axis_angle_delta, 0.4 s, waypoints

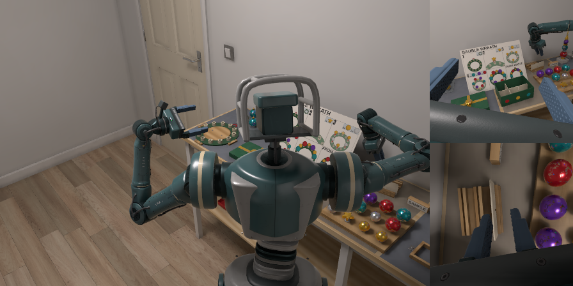R 441 -454 978, -18 -36 -91, -89 46 0, 26. L 323 264 1254, 51 -86 -7, -83 -46 -32, 110. Base. Camera -902 45 1915, 84 11 -53, 10 -99 -6

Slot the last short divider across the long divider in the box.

right position: -1.2 -3.5 -2.7; rotation: 0.02 -0.01 -1.00 8.0
left position: 0.0 0.0 0.0
base: 0.0 0.0 0.0
